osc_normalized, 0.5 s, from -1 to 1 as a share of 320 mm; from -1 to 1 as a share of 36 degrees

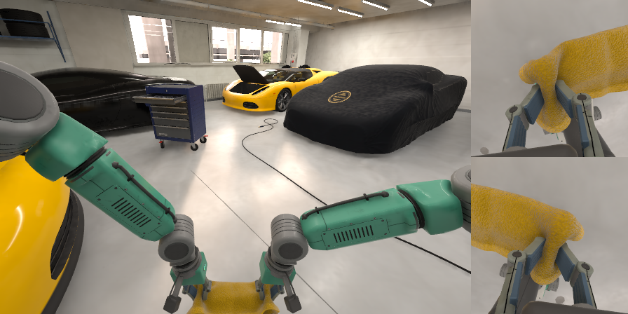R 429 -84 723, 0 14 -99, 0 -99 -14, 12. L 429 96 723, 0 -14 -99, 0 -99 14, 12. Base. Head 0 26. Camera 136 -1 1276, 90 0 -44, 0 -100 0

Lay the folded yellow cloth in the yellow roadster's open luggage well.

[0.000, 0.000, 0.000, 0.000, 0.000, 0.000, 0.88, 0.000, 0.000, 0.000, 0.000, 0.000, 0.000, 0.89, 0.518, 0.007, 0.056, 0.000, 0.000]
